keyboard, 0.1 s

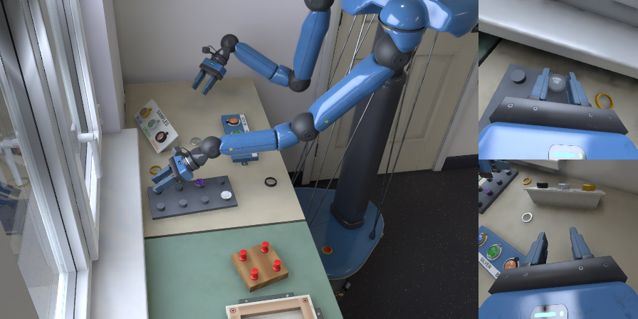R -111 1119 1721, -52 60 -61, -76 0 65, 45. L -225 1186 1230, -81 53 -27, -32 0 95, 35. Base. Camera 1238, 3 65 76, 100 -4 0

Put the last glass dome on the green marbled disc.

L> d1 r12 w1 x4
